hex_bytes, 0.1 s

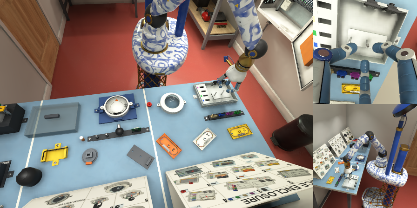R 398 606 520, 0 100 9, 99 1 -11, 32, tips 0 -24 147, 21 12 146, -21 12 146. Base. Camera 1542, 5 84 55, 100 -6 0

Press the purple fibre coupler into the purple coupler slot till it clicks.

7708527F07D57F29DCC53800800800800800800800800800800800800
